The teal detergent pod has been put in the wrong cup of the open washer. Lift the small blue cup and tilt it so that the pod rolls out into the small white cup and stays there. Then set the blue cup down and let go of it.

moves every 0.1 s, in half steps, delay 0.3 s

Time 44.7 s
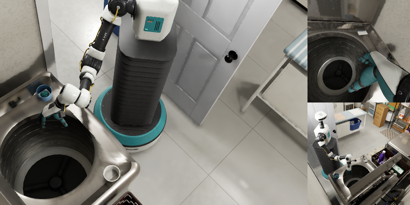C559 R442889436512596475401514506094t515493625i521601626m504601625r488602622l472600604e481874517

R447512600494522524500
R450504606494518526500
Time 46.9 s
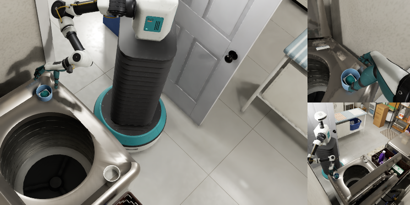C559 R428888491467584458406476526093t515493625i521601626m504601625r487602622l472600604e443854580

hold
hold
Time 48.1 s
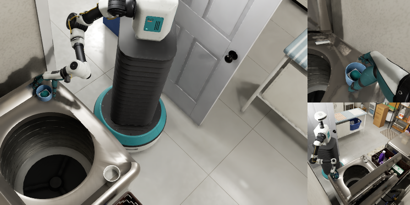C559 R425904485466584458407476526093t515493625i521601626m504601625r487602622l472600604e461873579

hold
hold
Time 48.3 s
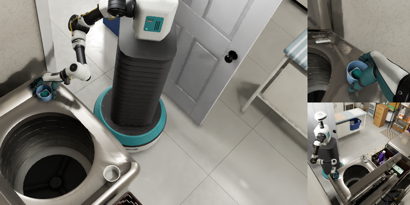C559 R425906485466584458407476526093t515493625i521601626m504601625r487602622l472600604e462874579

hold
hold
R502494498
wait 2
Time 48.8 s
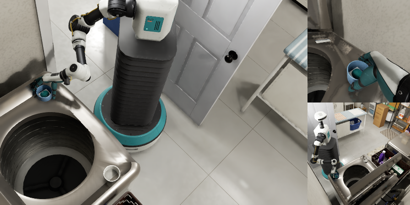C559 R425906485466584458406476526093t515493625i521601626m504601625r487602622l472600604e462874579

hold
Rt500511500i500491500m500488500r500488500l500495503
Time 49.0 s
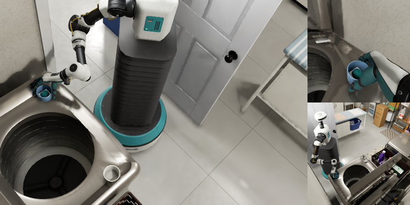C559 R425905485466584458406476526093t515493625i521601626m504601625r487602622l472600604e462874579

hold
Rt500509499i500492499m500488500r500489500l501494503
Rt500501500i500500499m500495500l501492503
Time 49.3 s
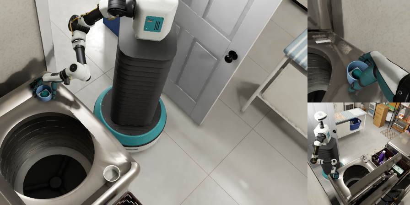C559 R425905485466584458406476526092t515493625i521600626m504601625r487601622l472600604e462874579

Rt500504501i500501500m500499500l500494502
Rt500516501i500496501m500498500l500497501
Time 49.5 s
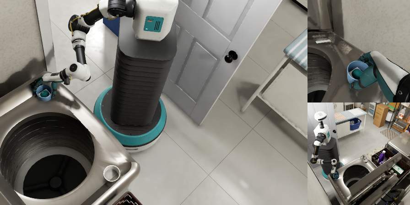C559 R425905485466584458406476526075t515502625i521592626m504591625r487591622l472596607e462874579

Rt501527499i500489501m500495499
Rt501526498i500488500m500492499
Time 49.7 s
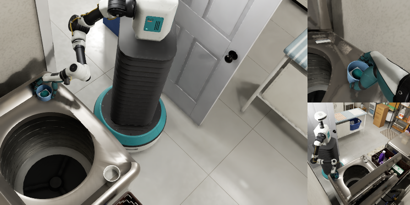C559 R424905485466584458406476526075t515500624i521592625m504589625r488588622l473591609e462874579

R504490498i499487500m500490499l500499500
R504478498i499486500m500489499r500499500
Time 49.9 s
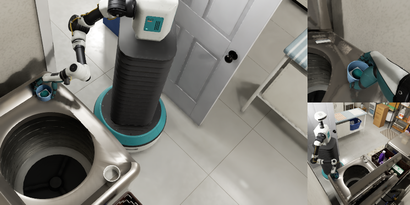C559 R424905485466584458406476526073t515504625i521592626m504591625r488588622l472590609e462874579

R504466496l500499500
R507456495
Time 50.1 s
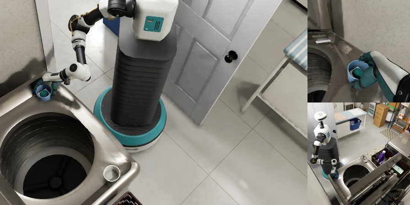C559 R425905485466584458406476526072t515505625i521592625m504591625r488587622l472590609e462874579

R511452491t501524497i500486500m501488499r500497500l500498500
R513454487
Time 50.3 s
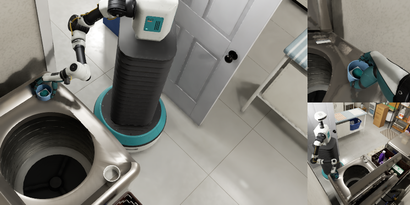C559 R425903485466584458407476526069t516507625i520591625m504590625r488587622l473589609e460873578

R511468489
R507482493
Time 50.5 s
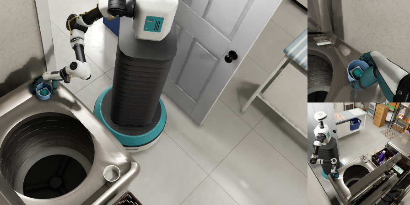C559 R425898484466584457406476526069t516506625i520591625m504590625r488587622l473588609e458871577

hold
hold
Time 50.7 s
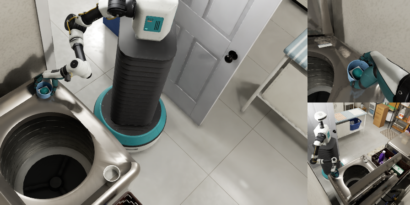C559 R426894483466584458406476526069t516506625i521590625m504589625r488585622l473586609e457871575

hold
R512492481500492500500
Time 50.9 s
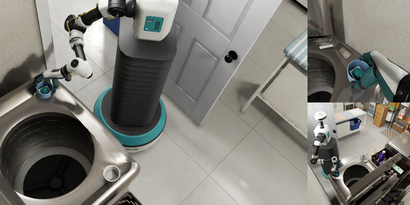C559 R427893482466584458406476526069t516506625i521590625m504589625r488585622l473586609e457872575

R520488460500484500500t500525497m500490499
R530484438500474500500
R537484425502470500500
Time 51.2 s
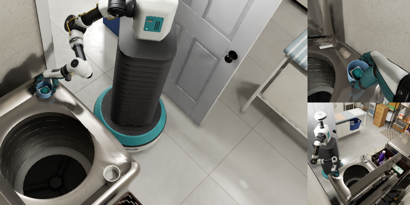C559 R427893482467584458406476525069t516506625i521590625m504589625r488585622l473586609e458872574

R544482412504464498500
R551480402506462499500t500525498r500497500
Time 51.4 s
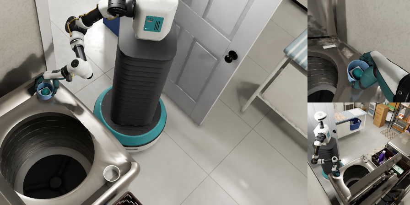C559 R429892477470584455405476519069t515506625i521590625m504589625r488585622l473586609e461875571

R555480398508460501500
R559482399508460501500
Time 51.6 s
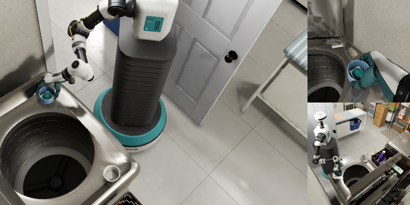C559 R433890469475585453403476508069t515506624i521590625m504589625r487585622l473586609e466879565

R561484403510460501500
R563486405512462503500
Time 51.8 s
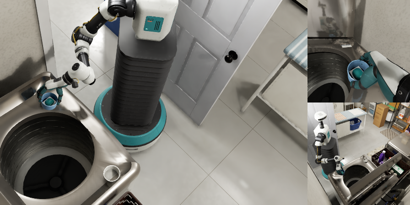C559 R438889459482586452403476494069t515506624i521590625m504589625r487584622l473586609e472883556

R562488409514462505500
R564488409514462505500
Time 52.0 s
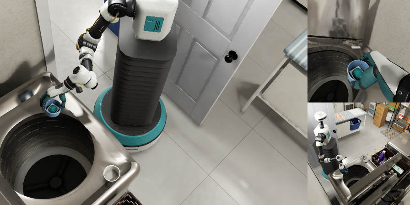C559 R444887449488588453405476479069t515506624i521590625m504589625r487584622l473586609e479885547

R566490413516464505500
R566492417515464507500
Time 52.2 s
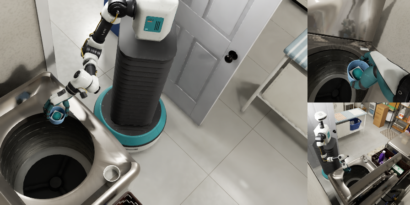C559 R451886439493590456409477466069t515506625i521590625m504589625r487584622l473586609e486886538

R567494420515464511500
R567494424515466513500
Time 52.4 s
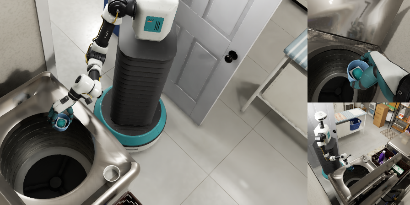C559 R457886430497592461415477453069t515506625i521590625m504589625r487584622l473586609e492884529

R567496428517466514500
R566496432517466516500
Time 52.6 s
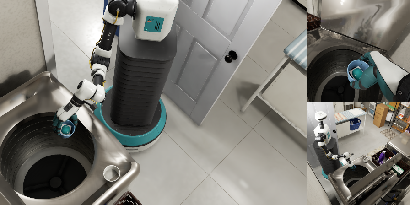C559 R464885422499594466422478441069t515506625i521590625m504589625r487584622l473586609e498882521

R566498434515468517500
R566498438515468517500
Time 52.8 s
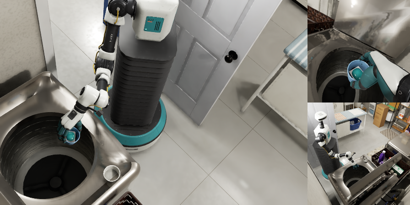C559 R471885414498596471431478431069t515506625i521590625m504589625r487584622l473586609e504878514

R565500442514468519500
R565500446514470521500
